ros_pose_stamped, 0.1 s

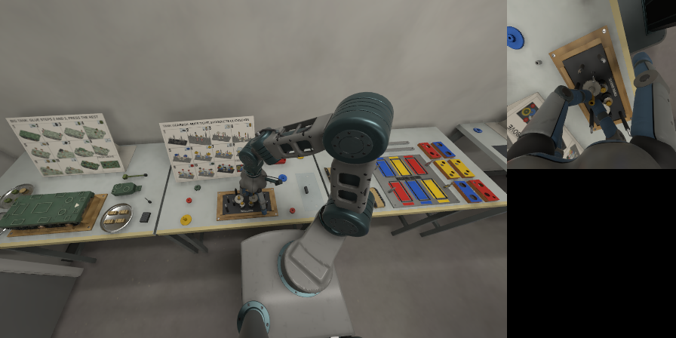R 353 136 97, 0 0 -100, -39 92 0, 5, tips 0 -12 157, 98 0 156, 0 12 157, -99 0 156. Base. Camera 12 158 755, 58 -4 -82, -7 -100 0
pose: {position: {x: 0.3533, y: 0.1356, z: 0.0975}, orientation: {x: -0.200, y: 0.980, z: 0.000, w: 0.000}}
gripper: {position: 0.0053}
thumb: {thumb_x: 0.0000, thumb_y: -0.0121, thumb_z: 0.1572}
index: {index_x: 0.0981, index_y: 0.0000, index_z: 0.1559}
middle: {middle_x: 0.0000, middle_y: 0.0121, middle_z: 0.1568}
ring: {ring_x: -0.0990, ring_y: 0.0000, ring_z: 0.1555}
base: {forward: 0.0000, left: 0.0000, turn_left: 0.000}

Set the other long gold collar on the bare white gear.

pose: {position: {x: 0.3526, y: 0.1351, z: 0.0934}, orientation: {x: -0.200, y: 0.980, z: 0.001, w: 0.000}}
gripper: {position: 0.0000}
thumb: {thumb_x: 0.0000, thumb_y: -0.0067, thumb_z: 0.1546}
index: {index_x: 0.0979, index_y: 0.0000, index_z: 0.1560}
middle: {middle_x: 0.0000, middle_y: 0.0036, middle_z: 0.1523}
ring: {ring_x: -0.0986, ring_y: 0.0000, ring_z: 0.1557}
